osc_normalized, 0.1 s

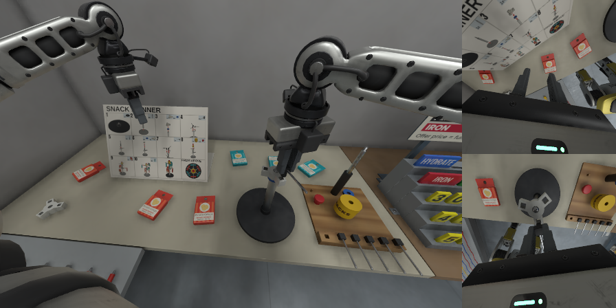R 401 -4 257, 0 0 -100, 57 -82 0, 15. L 419 420 302, 0 0 -100, -50 -87 0, 36. Base. Head 20 40. Camera 120 29 508, 72 26 -64, 34 -94 0

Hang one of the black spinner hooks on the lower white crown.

[0.004, 0.001, -0.028, 0.000, 0.000, 0.000, 0.99, 0.000, 0.000, 0.000, 0.000, 0.000, 0.000, 0.35, 0.000, 0.000, 0.000, 0.000, 0.000]
